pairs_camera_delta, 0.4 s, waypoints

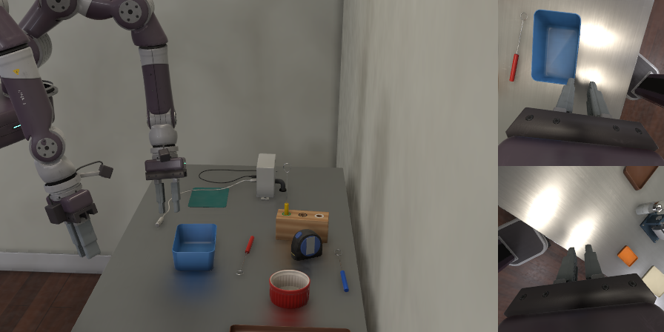R -316 165 1347, 28 92 28, 68 2 -73, 18. L -198 104 1703, 8 100 3, -99 8 8, 26. Base. Camera 817, 0 -93 -36

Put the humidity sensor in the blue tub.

R: position x=+1 y=+0 z=+1 | L: position x=-43 y=-21 z=+146 rotation rx=-2.8 ry=+8.7 rz=+2.9 | base forward=+0 left=+0 turn_left=+0.0
